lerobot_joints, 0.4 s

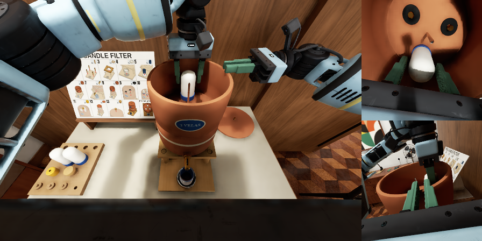R joints 108 57 -80 97 -10 52 -81, 511 -136 387, -2 100 -5, 100 2 0, 12. L joints 130 2 -86 64 103 -101 -113, 531 -24 337, -1 0 -100, -4 100 0, 57. Torso joints 432. Base. Head 0 51. Camera 176 0 557, 63 0 -78, 0 -100 0
{"right_j1.pos": 108.2, "right_j2.pos": 57.1, "right_j3.pos": -80.3, "right_j4.pos": 97.1, "right_j5.pos": -10.3, "right_j6.pos": 52.3, "right_j7.pos": -81.1, "right_grip.pos": 10, "left_j1.pos": 129.9, "left_j2.pos": 2.0, "left_j3.pos": -86.0, "left_j4.pos": 64.4, "left_j5.pos": 103.3, "left_j6.pos": -101.1, "left_j7.pos": -113.2, "left_grip.pos": 52, "t1.pos": 432.0, "forward.pos": 0.0, "left.pos": 0.0, "turn_left.pos": 0.0, "pan.pos": 0.1, "tilt.pos": 50.9}

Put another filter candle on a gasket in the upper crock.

{"right_j1.pos": 108.4, "right_j2.pos": 57.1, "right_j3.pos": -80.7, "right_j4.pos": 97.0, "right_j5.pos": -10.8, "right_j6.pos": 52.4, "right_j7.pos": -80.7, "right_grip.pos": 10, "left_j1.pos": 134.5, "left_j2.pos": 1.9, "left_j3.pos": -84.4, "left_j4.pos": 60.9, "left_j5.pos": 106.1, "left_j6.pos": -105.3, "left_j7.pos": -113.4, "left_grip.pos": 57, "t1.pos": 431.6, "forward.pos": 0.0, "left.pos": 0.0, "turn_left.pos": 0.0, "pan.pos": 0.1, "tilt.pos": 50.9}
